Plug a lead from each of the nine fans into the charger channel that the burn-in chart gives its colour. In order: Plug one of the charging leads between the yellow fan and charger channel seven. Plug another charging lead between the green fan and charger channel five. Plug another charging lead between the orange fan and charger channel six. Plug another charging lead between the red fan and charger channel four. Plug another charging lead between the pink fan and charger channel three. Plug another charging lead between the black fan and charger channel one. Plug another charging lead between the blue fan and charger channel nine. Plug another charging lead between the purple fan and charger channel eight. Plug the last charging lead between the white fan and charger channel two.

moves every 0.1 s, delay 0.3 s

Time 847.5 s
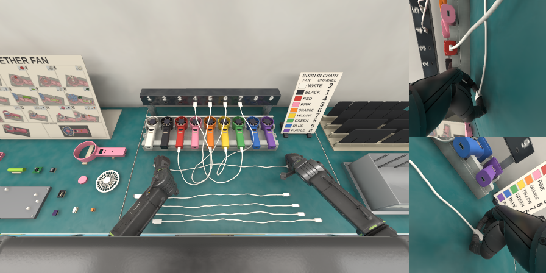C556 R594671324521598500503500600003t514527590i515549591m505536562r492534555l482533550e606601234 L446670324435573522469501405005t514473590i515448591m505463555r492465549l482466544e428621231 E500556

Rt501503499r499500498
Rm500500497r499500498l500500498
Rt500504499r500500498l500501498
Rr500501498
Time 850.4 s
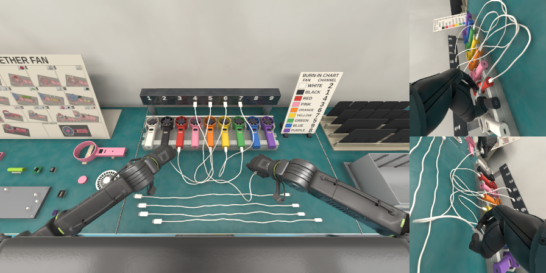C556 R545645309514598516421501561002t515528590i516548592m505537553r492536547l482535543e615590242 L460639328467573560412500452004t515472590i516449592m505462553r492464547l482465543e397605243 E500556

R435490521501479500500 L513478554500517499500
R436490522501479500500 L512480553500517499500
R438491522500480500500 L511483552501516499500
R443494522500481501500 L509488549501514500500
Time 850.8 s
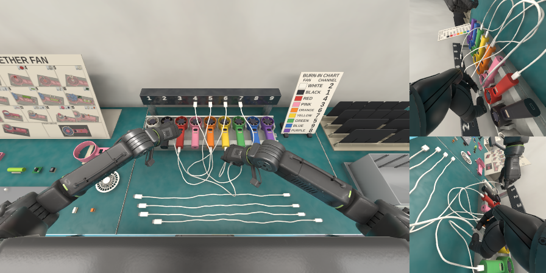C556 R522642317509598519408501539002t515528590i516548592m505537553r492536547l482535543e601601258 L465632347479573565405499470004t515472590i516449592m505462553r492464547l482465543e397598263 E500556

R450498522500483501500 L507493544500513500500
R461501519501486501500 L505496536500510500500
R472502515501490501500 L504498526500507499500
R483502509 L503498515501504499500i503516490
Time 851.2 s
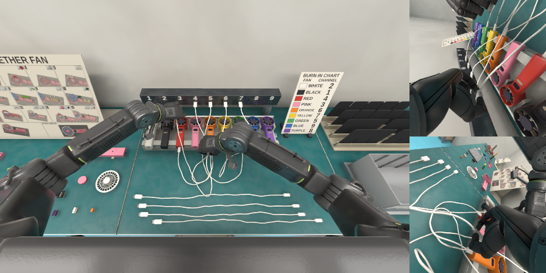C556 R500639325504598520401501515002t515528590i516548592m505537553r492536547l482535543e583604275 L470626366492573568401500489004t515472590i516449592m505462553r492464547l482465543e401589279 E500556

L502499506
R498500500500499500500 Lt501488494i502512493l500500499
Rt501512494i502488492r500500499 Lt501493496i502507496
Rt501507497i501492495l500500499
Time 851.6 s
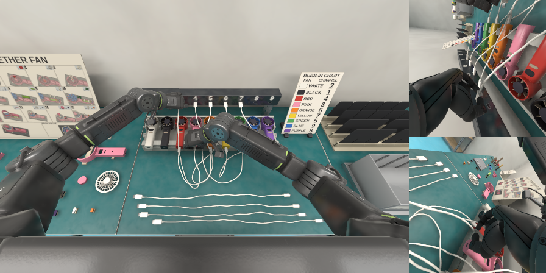C556 R489640330501598521400501502002t515528590i516548592m505537553r492536547l482535543e573602282 L471626376499573568400500499005t515473590i516449592m505462553r492464547l482465543e407585287 E500556

hold
hold
hold
R502499499 L502499498
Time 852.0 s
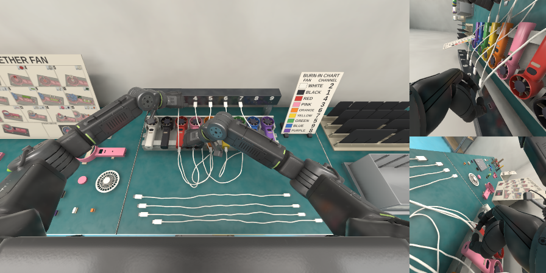C556 R488640331501598521400501500002t515528591i515548592m505537553r492536547l481535543e572602283 L471625377500573569400500500005t515473590i516449592m505462553r492464547l482465542e407585287 E500556

hold
hold
hold
hold
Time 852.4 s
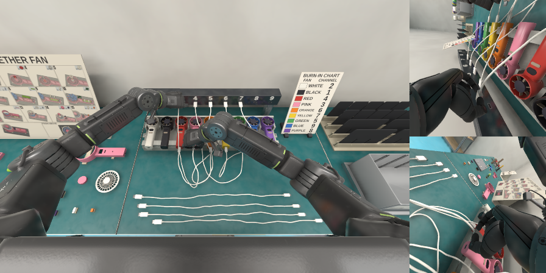C556 R488640331501598521400501500002t515528591i515548592m505537553r492536546l481535542e572602283 L471626377500573569400500500005t515473590i516449592m505462553r492464547l482465542e407585287 E500556

R500506499 L500503500499501500500
R500513500500499500500 L499509502
R500523501499498500500 L499516505498501499500
R501529501499497500500 L499521507498501498500
R501533501498497501500 L499518508498501498500
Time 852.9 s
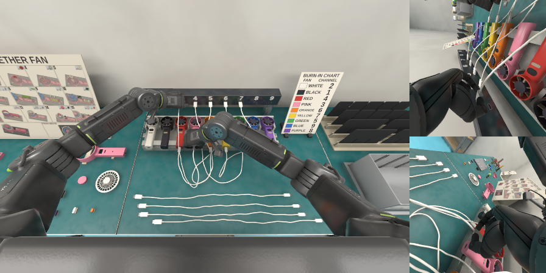C556 R488641331501598521400501500002t515528591i515548592m505537553r492536546l481535542e572602283 L472626377500573568400500500005t515473590i516449592m505462553r492464547l482465542e408585288 E500556

R501533502499497500500t500509496i502491495 L499512508
R500527503499498500500t500510495i502490494 L500505507
R500519505t500512495i502488493 L500501505
R501510505t501513494i502487492 L501499503
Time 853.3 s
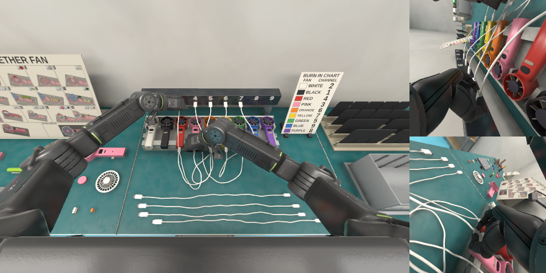C556 R488650332500598519400501497002t515528591i515548592m505537553r492536546l481535542e570604282 L471633380503575566400502502005t515473590i516449592m505462553r492464547l482465542e411588289 E500556

R501504505t501509496i502491494
R500500503t502507497i501492495
Rt501507497
hold
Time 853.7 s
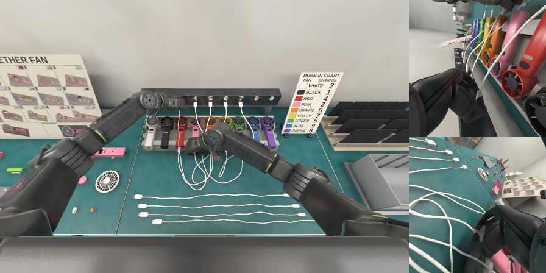C556 R488659334500598518400501495002t514528591i516548592m505537553r492536546l481535542e567605282 L471634382503575566400503502005t515473590i516449592m505462553r492464547l482465542e414588290 E500556

hold
hold
R501499499501503503500 L500500499
R501499499501507505500 L500500500500499500500
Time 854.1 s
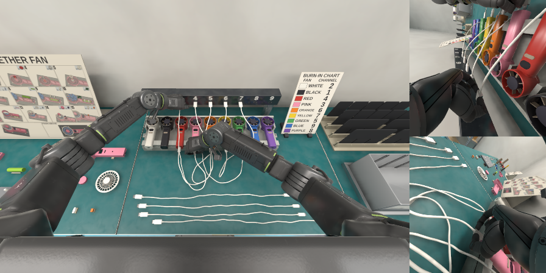C556 R488659335500598518400500495002t514528591i517548592m505537553r492536546l481535542e566605282 L471634382503575566400503502005t515473590i516449592m505462553r492464547l482465542e414588290 E500556

R502499499502510506500 L500500502
R501499499502510506500 L501499505
L501499504
R501500500501503503500
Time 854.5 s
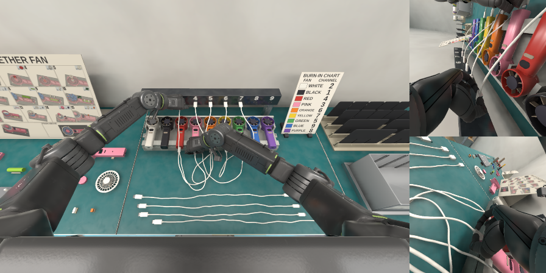C556 R488659335498598519400498499002t514528591i517548592m505537553r492536546l481535542e567605281 L471634382503575566400503501005t515473590i516449592m505462553r492464547l482465542e414588290 E500556

Rt502507497 L500500501501500500500t500491497i501509496
Lt500489496i501510495
Lt500487495i501512494
Lt500486494i501513493
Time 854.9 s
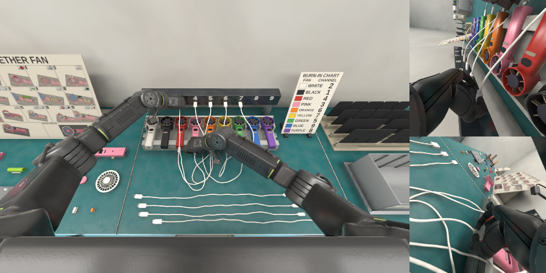C556 R488659335494598521401492508002t514528591i517548592m505537553r492536546l481535542e569607278 L471634384503575566400503501005t516473590i516449592m505462553r492464547l482465542e416588291 E500556

Lt501484492i502515491
R500499499500499499500 L500499503500502500500
R500499500499499498500 L501499504500504500500
R500500503 L501498504500504501500
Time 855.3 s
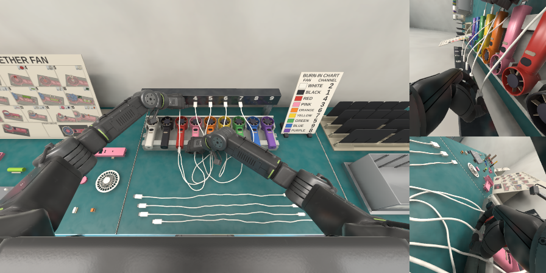C556 R488659335493598521401492508002t515528591i517548592m505537553r492536546l481535542e569607278 L471634384503574567400503501005t516473590i517449592m505462553r492464547l482465542e416588291 E500556

R500500507
R500500507 L501499503500501500500
hold
Rt501509496i500491494
